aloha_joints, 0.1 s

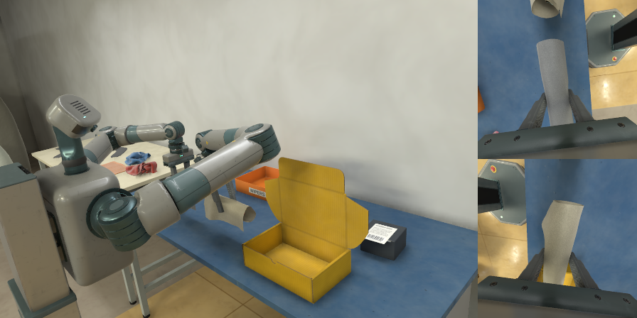R joints 105 13 -100 103 -77 98 -3, 530 -48 164, 0 -29 -96, 100 1 -1, 57. L joints 98 51 -88 117 98 -94 -23, 533 258 164, 0 0 -100, -100 -1 0, 51. Torso joints 618. Base. Camera -220 -1056 751, 61 73 -31, 74 -66 -11
[1.706, 0.888, -1.544, 2.035, 1.705, -1.648, -0.409, 0.40, 1.839, 0.230, -1.741, 1.803, -1.351, 1.706, -0.047, 0.45, 0.618, 0.000, 0.000, 0.000]

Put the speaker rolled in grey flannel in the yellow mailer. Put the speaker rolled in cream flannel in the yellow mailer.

[1.707, 0.888, -1.543, 2.035, 1.705, -1.648, -0.410, 0.28, 1.840, 0.230, -1.740, 1.803, -1.351, 1.707, -0.046, 0.37, 0.618, -0.002, -0.009, 0.000]
